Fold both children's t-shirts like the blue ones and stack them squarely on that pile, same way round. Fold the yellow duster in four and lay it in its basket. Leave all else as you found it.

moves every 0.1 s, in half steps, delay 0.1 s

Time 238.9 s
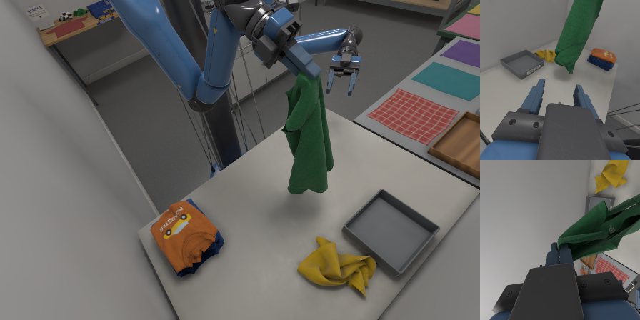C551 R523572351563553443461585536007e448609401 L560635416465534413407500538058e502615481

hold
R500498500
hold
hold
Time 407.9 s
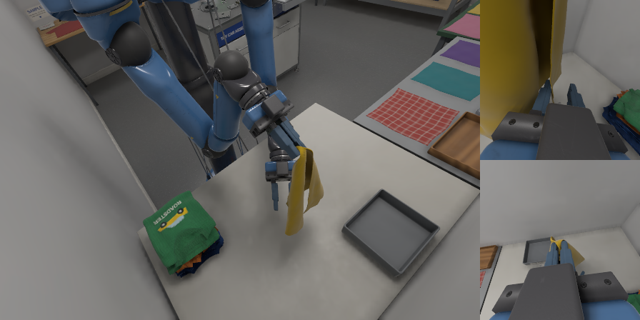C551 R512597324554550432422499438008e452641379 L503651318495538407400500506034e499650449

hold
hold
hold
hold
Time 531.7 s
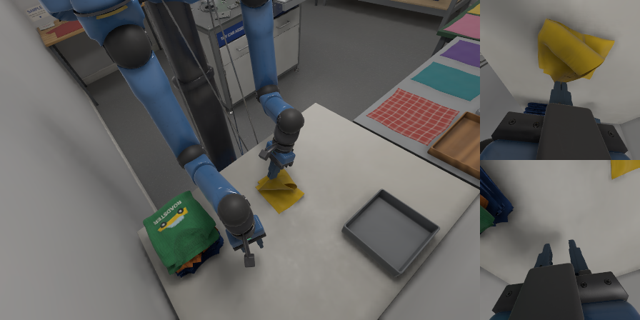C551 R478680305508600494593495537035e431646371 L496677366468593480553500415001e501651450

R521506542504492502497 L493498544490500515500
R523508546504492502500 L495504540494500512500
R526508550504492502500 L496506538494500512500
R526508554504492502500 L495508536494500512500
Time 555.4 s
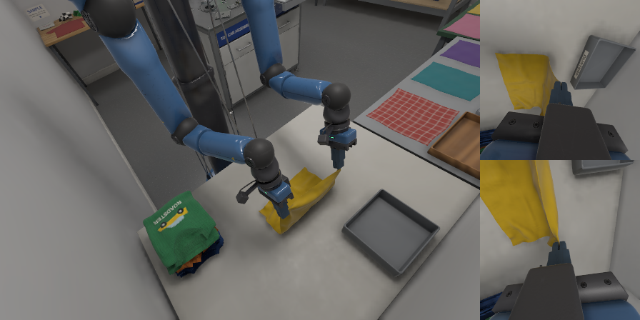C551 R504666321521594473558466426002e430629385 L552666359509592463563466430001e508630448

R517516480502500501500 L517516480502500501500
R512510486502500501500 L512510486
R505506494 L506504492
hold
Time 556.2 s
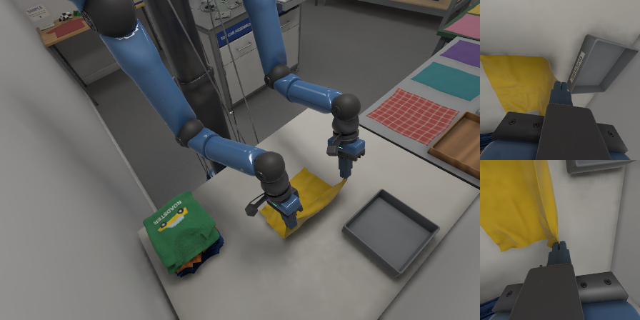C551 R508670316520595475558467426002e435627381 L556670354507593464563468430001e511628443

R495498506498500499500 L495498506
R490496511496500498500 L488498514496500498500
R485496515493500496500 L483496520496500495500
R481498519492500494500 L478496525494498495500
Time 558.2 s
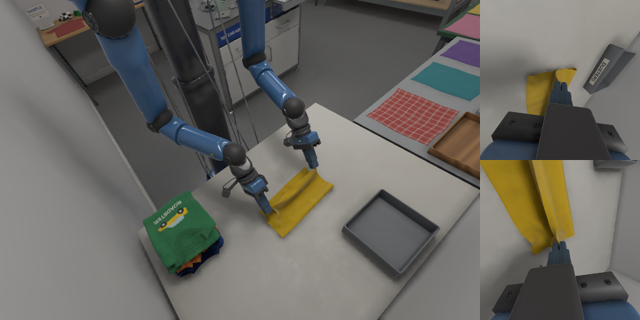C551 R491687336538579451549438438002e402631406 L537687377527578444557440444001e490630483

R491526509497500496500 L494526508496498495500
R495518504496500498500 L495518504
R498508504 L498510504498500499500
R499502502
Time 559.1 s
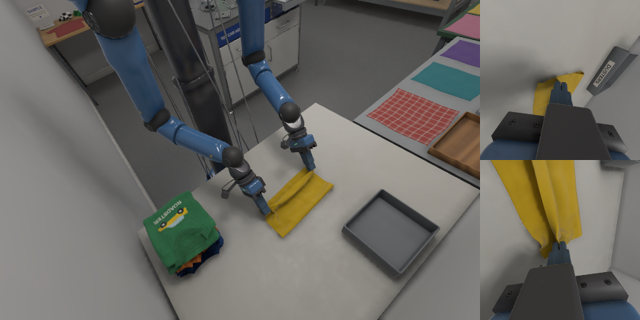C551 R489692338540576449547435440002e399630407 L535692379529576441556437446001e490629486

R492506511496500495500 L490504515496498495500
R489508512496500495500 L489508517496500495500
R488508514496500495500 L488510514495500497500
R492508511 L490508511
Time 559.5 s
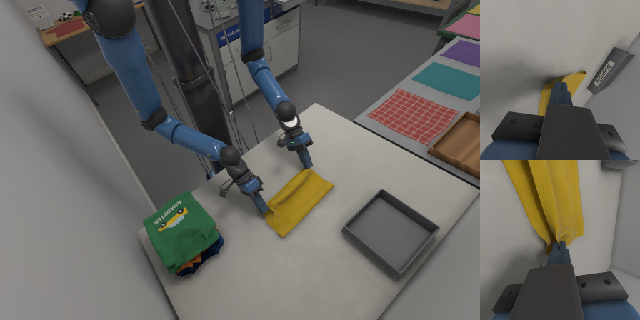C551 R487694340542574447545432442002e395630409 L533694383531573439555434449001e489628491

R494508508496500498500 L494506508497498496500
L497504505
L499502502500500500500
hold
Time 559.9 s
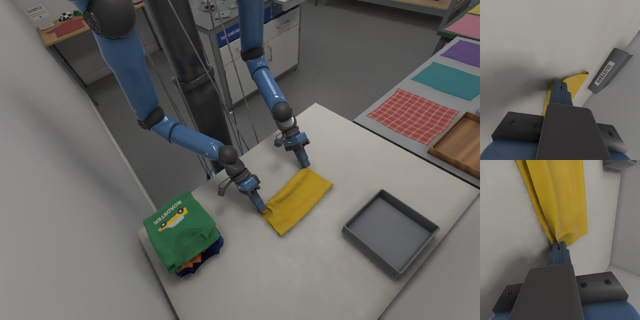C551 R486696342543572445544430443002e393629409 L532695385533571438554432451001e489627493

hold
R501498498500500500510 L501498498500500500510
R502496496500500500511 L502496496500500500513
R502496496 L502496496
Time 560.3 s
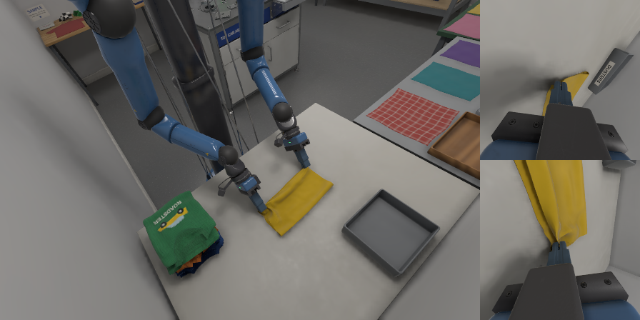C551 R486695342543572445544430443003e393629409 L532695384533571438554432451001e489627493

R501496498500500500512 L504496497500500500519
R501496498 L504496497
R502496496 L502496496
hold
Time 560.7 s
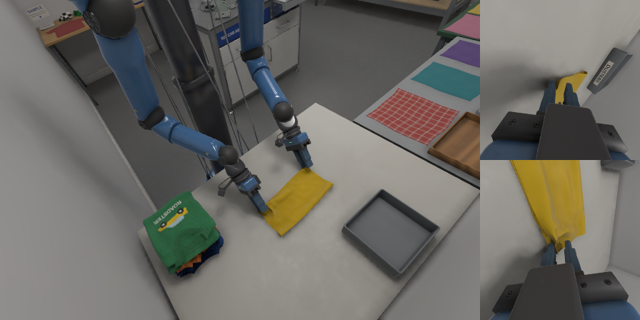C551 R486694341543572445544430443021e393629409 L532694384533571438554432451020e489628492

hold
hold
R491492513 L491490513
R482482522500500500503 L482480522501500498503
R482474522504500502500 L482474522508504497500
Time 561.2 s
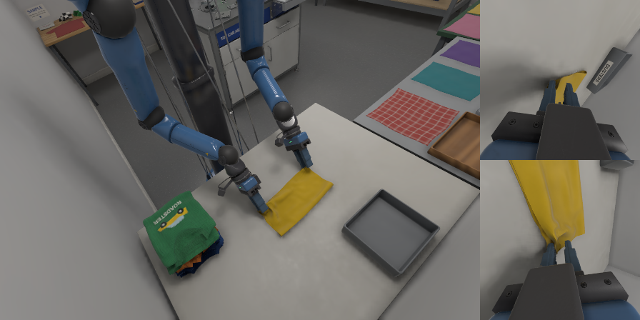C551 R486694342543572445544431443021e392629410 L532693385533571438554432451020e489627493

R485470517507500504504 L485472517515508497504
R487470511509502505500 L489470508521508495500
R487472504510502507505 L493470505526510493500
R487474500510502507500 L495472502528512494500
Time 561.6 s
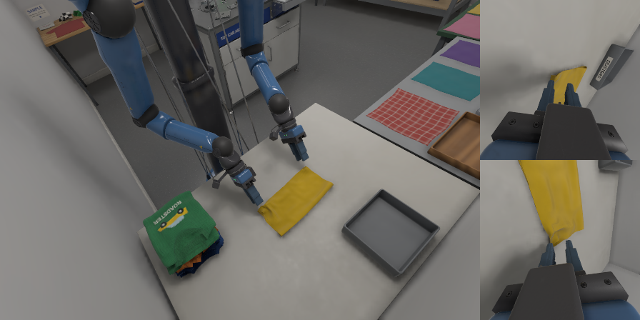C551 R482687346541575448545434440025e388628412 L528687389533576444550436441024e490626497

R487474500511502506500 L494474499528512494503
R485474503509502505500 L493476496525516495500
R482474504506502505500 L490478493520520497500
R480476503506502505500 L489480487517522498500
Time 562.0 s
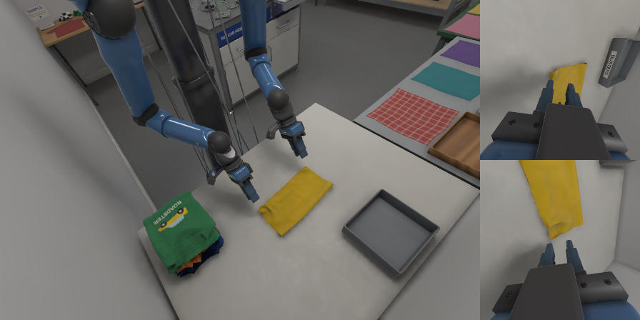C551 R479681346537581454547441435026e388627413 L527681388532585457539447425027e492628492

R478476502505502503503 L491478479517524498504
R476478503505502503500 L489480474517526498500
R474478502505502503500 L484480469516526499500
R474478502505500503500 L482480466516526499500
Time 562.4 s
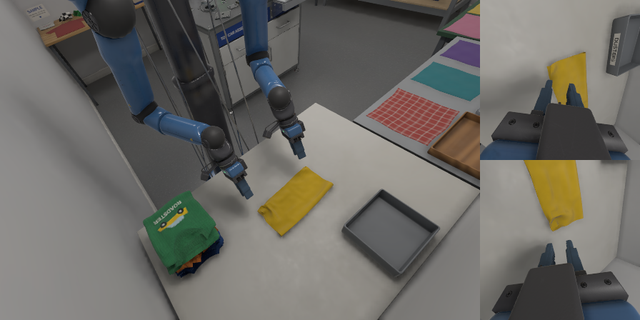C551 R474676347534584457548445431026e387626416 L524676384526589464523457412031e494630484

R474480502505500503500 L479482462516526499503
R473480500504502505500 L479486462516524499500
R475478500504502505500 L480486460516524499500
R475478500505502503500 L480488460519526499500
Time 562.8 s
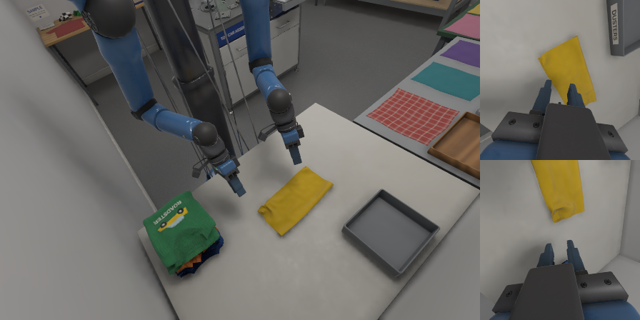C551 R468671348532586460549449429029e386625420 L520673376521593470504469405034e497632472

R476480499505502503500 L480492460516526499503
R479480498505502503500 L480494460513526500500
R481478497 L480496460513526500500
R479478496503500504500 L478496459514528503500
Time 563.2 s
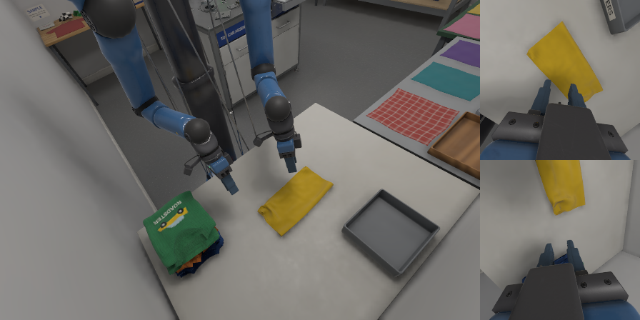C551 R463667348529588464549453426029e387625423 L515671368517596478484481403037e498632458

R481480497504500505500 L479496458514528503503
R481482497504502502500 L480496456512526502500
R482480495504502502500 L478496455512526502500
R482480495504502502500 L475498453512528502500
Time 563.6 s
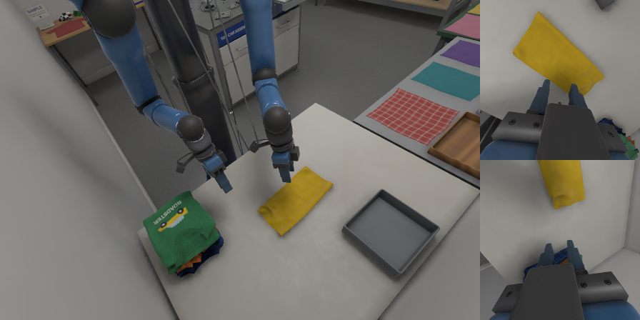C551 R458662347527590465549456425029e389625425 L510670358512598486464491407040e499629444

R482480495504502502500 L474498450512528502503
R482480495 L473496452512528502500
R482478495504502502500 L471496451512528502500
R482478495504502502500 L469498452512526502500
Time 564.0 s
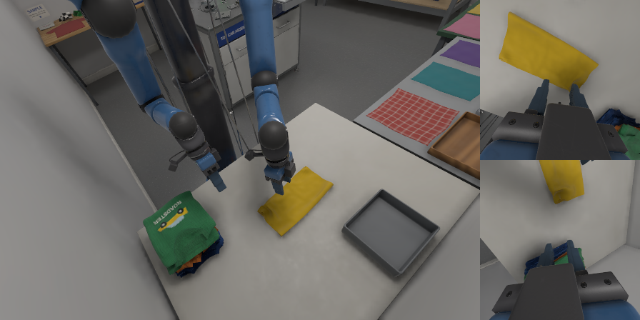C551 R454658346526591467549459423029e392625426 L504670347508599494445500416043e498625430

R483476493504500502500 L466500453511526501500
R483478493504500502500 L463502454507526504500
R485478494 L463504458503524506500
R489482494501500503500 L467504467503520508500
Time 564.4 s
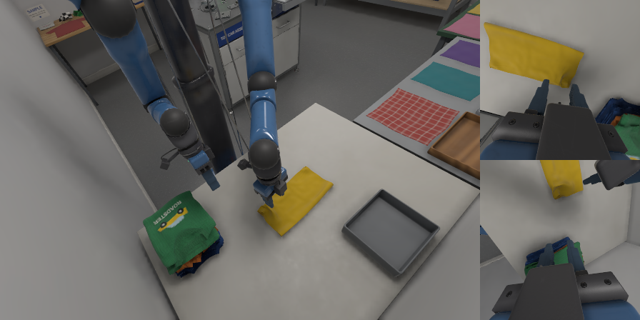C551 R450653345525592470549461422029e396626426 L496670337506600501429505430043e496617416

R493486496 L474504475502514505500
R496492498 L487502486
L496500495499502502500
R499500502 L500498500
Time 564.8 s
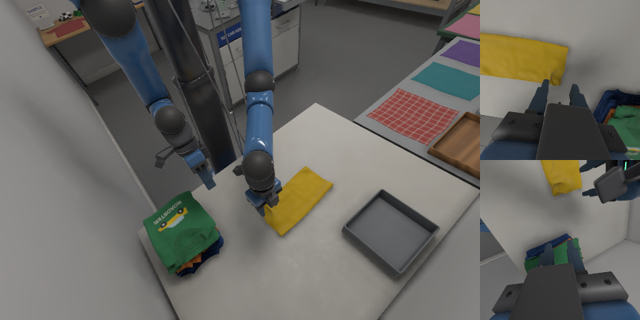C551 R449649344524593470549462422029e398627425 L491671331503600502422504438043e494613410

hold
hold
R500508500e502510496 L500508500e500510500
R500524500e502526496 L500524500e500526500
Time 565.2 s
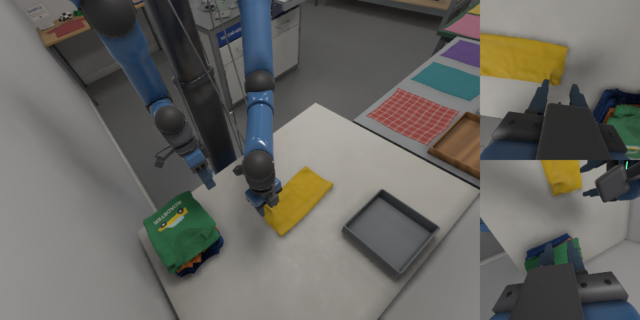C551 R448650344524593470549462422029e398627425 L491671331502600502421503438043e494613410

R500540500e501538498 L500540500e500538500
R500550500e499542502 L500548500e500542500
R500550500e499542502 L500550500e500542500
R500546500e500542500 L502546501e500542500
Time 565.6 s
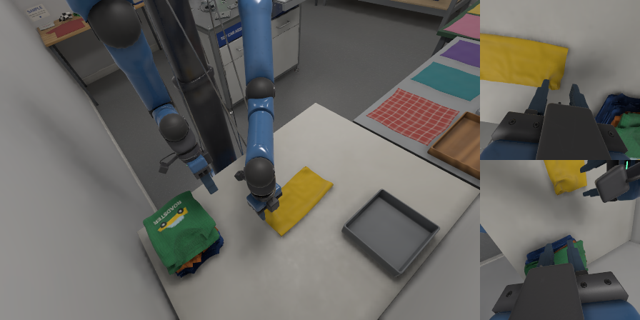C551 R448658344523593471549463421029e398634426 L491679331502600502421503438043e494620410

R500542500e500542500 L502542501e500542500
R500538500e501542498 L500538500e500542500
R500528500e504544493 L500528500e500542500
R500512500e504528493 L500514500
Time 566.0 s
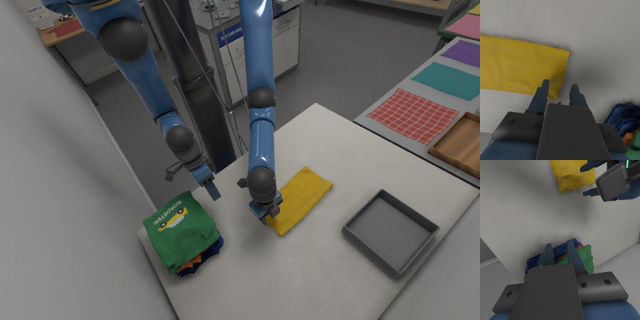C551 R448668344524593470549462421029e398643426 L491689331502600502421503438043e494630410

Re502508496
hold
L499500502
hold
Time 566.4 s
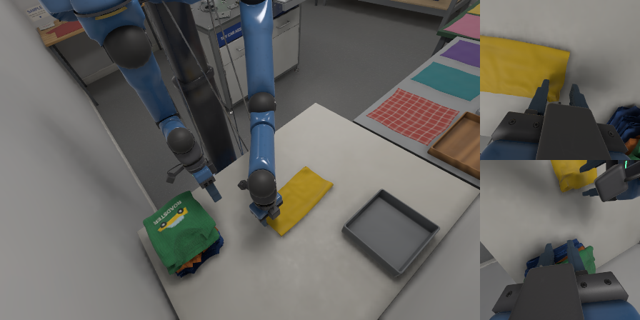C551 R449669344524593470549462422029e398647425 L491691331502600502421503438043e494633410

hold
L498504499
L498508499
L499512497
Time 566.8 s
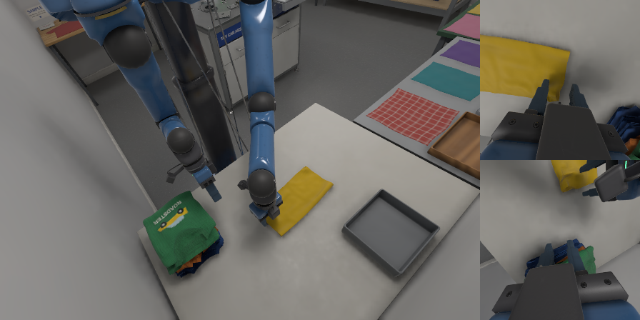C551 R448669344524593470549462422029e398647425 L491691331502600502421503438043e494633410

L499518497501500498500
L499520497
L496518498
L496514498
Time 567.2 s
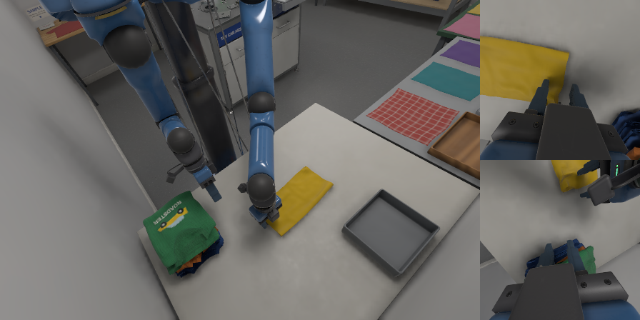C551 R448670344524593470549462422029e398647425 L490695331503600503422504438043e494632409

L498510499
L500506500
L500502500
hold
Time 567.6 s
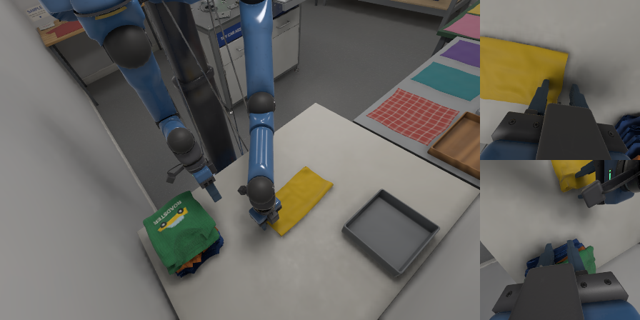C551 R448670344524593470549462422029e398647425 L490697330503600503422504438043e494632408

hold
L500502500
L500510500
L500514500
L500516500
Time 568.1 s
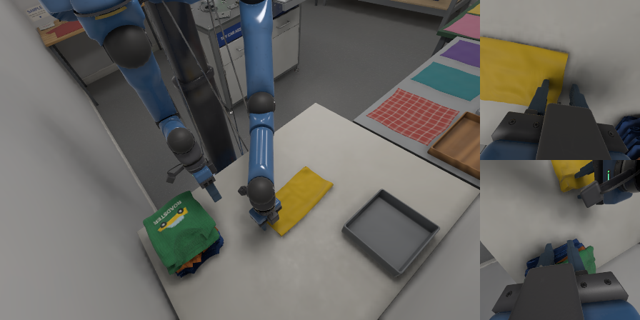C551 R448670344524593470549462422029e398647425 L490698330503600503422504438043e494632408

L500514500
hold
L500510500
L500508500
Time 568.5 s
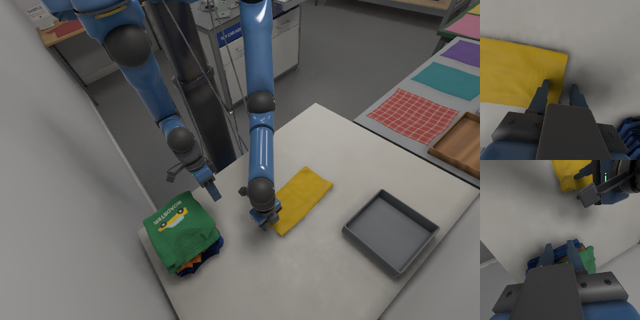C551 R448669345524592470549462422029e398647425 L490699330503600502421504438042e494631408

hold
L500506500
L502506501500500500497
L504506502
L504504505500500500492
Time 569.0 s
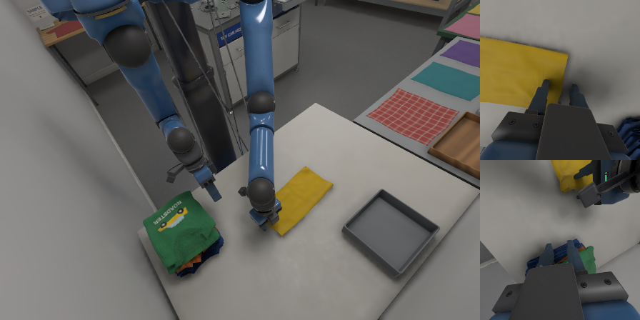C551 R448669344524593470549462422029e398647425 L490699330503600502421504438042e494631408

R500500500 L506504505
L506504505501500498489
L504506505
L504506505500500500495
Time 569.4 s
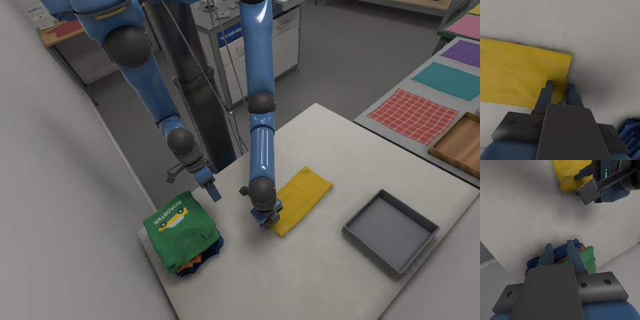C551 R448670344524593470549462422029e398647425 L491699331503600503421504438029e494632409

L506506505
L506508505500500500493
L506508505
L505508507500500500495
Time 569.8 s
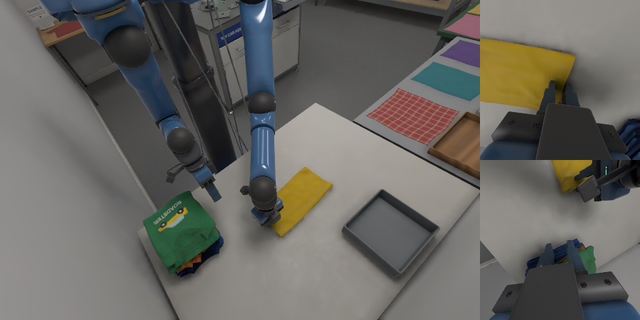C551 R448669344524593470549462422029e398647425 L492699332504600502421504438018e494633410

L507508508
L505508507502500501495
L505508507
L506508505500500500497
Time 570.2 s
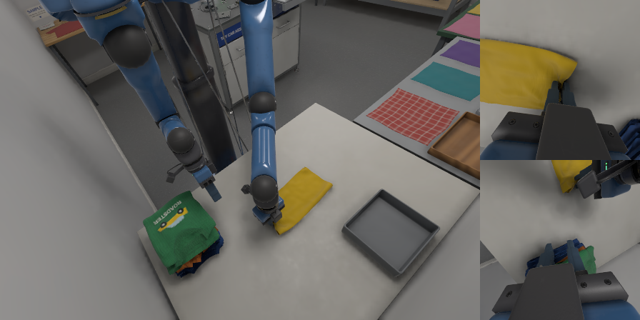C551 R448669344524593470549462422029e398647425 L493699332504600502421504438009e495633410

L507508508
hold
hold
hold
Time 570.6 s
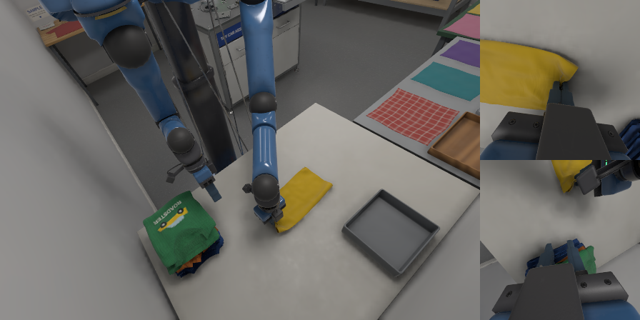C551 R448670344524593470549462422029e398647425 L494699333504600502421504438005e495634411

L502508505502500501490
hold
hold
hold
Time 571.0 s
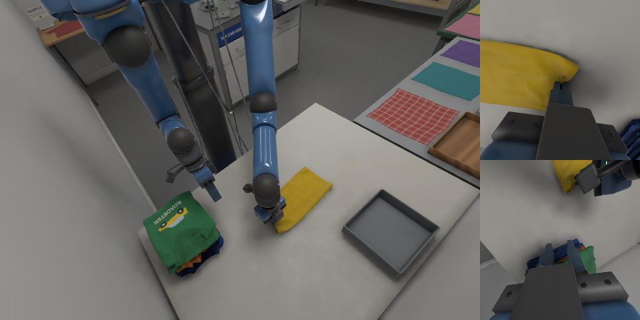C551 R448670344524593470549462422029e398647425 L494699333503600502421504438003e495634411

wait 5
L501496503499500502500
L503488506497500505500
L505478507494500508500
L507468508492498511500
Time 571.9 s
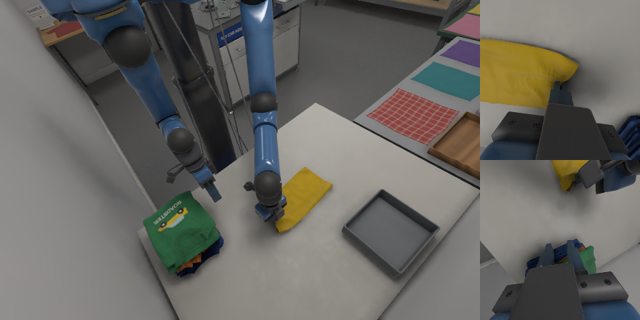C551 R448670344524593470549462421029e398647425 L494697334500600500421500438003e496635413

L511462510491498513500
L514460512491500513500
L517462515489500512500
L519462519489500512500
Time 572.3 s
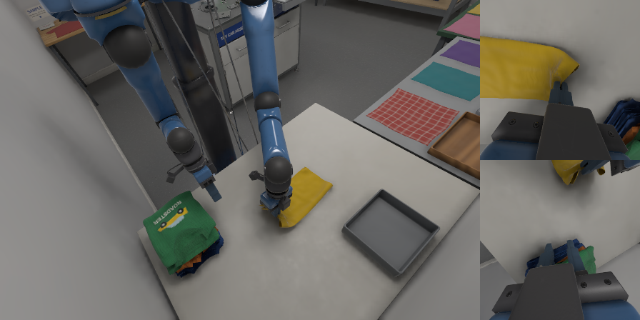C551 R448669344524593470549462422029e398647425 L497689336491599493422488438003e499639419

L522466523491502513500
L524468524492502511500
L526470525492500511500
L527472526490502511500
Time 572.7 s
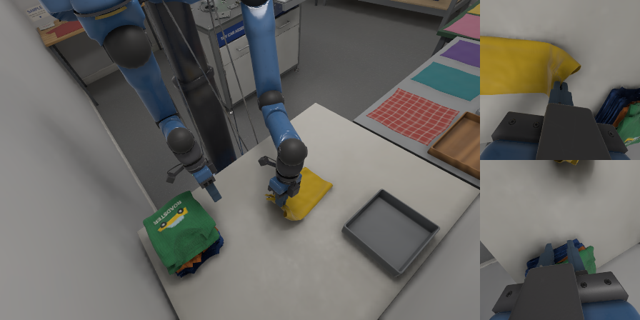C551 R448670344524593470549462422029e398647425 L502681341481597485424476440003e502643425

L529480526490502511500
L531486527493502510500
L533492528493500510500
L532498530493500510500
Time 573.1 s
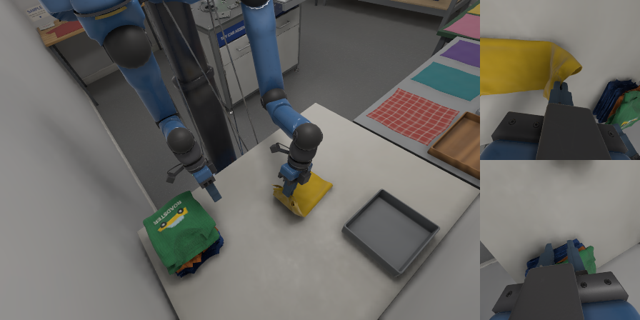C551 R448670344524593470549462422029e398647425 L509677347473594479425466443003e506645432

L533502531493500510500
L533500531493500510500
L533502531493500510500
L532504530492500507500
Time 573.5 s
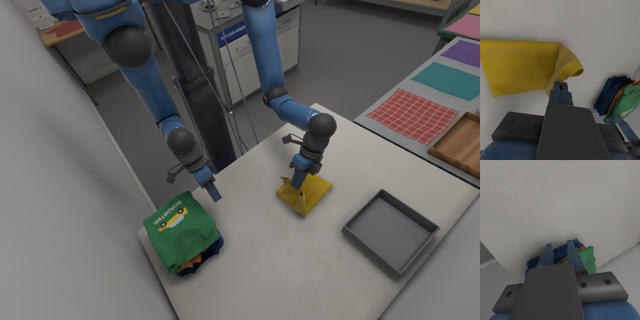C551 R448670344524593470549462422029e398647425 L517677353466590474428457445003e508647439

L530512529492502507500
L530520529494502508500
L529524526494502508500
L527526526493502505500
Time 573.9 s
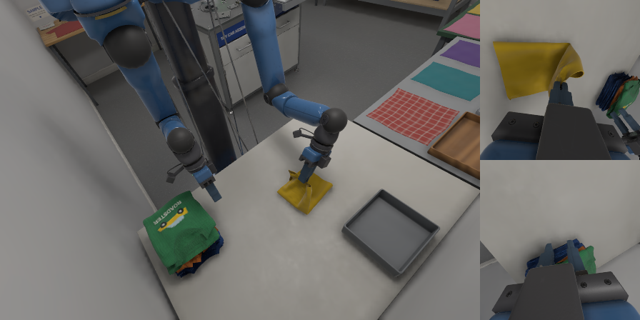C551 R448670344524593470549462422029e398647425 L524680360460586469431450449003e509649445

L527526526492500507500
L527526526494500508500
L526528525494500508500
L525530522494500508500
